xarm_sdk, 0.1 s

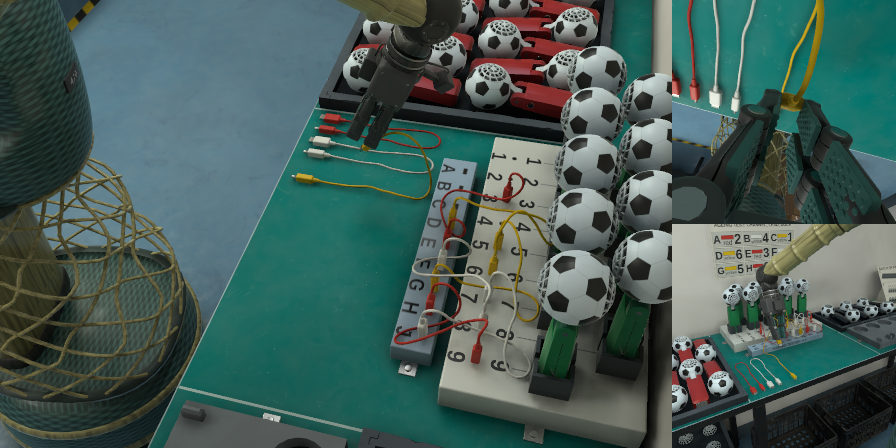R 734 -159 137, -37 7 -92, -20 -98 0, 17. Camera 798 -1071 889, -9 68 -73, 100 8 -5
arm.set_servo_cartesian([733.7, -159.0, 136.7, -180.0, 22.4, -11.3])
arm.set_gripper_position(127)

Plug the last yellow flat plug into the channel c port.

arm.set_servo_cartesian([751.1, -172.5, 138.0, -180.3, 13.0, -11.4])
arm.set_gripper_position(65)
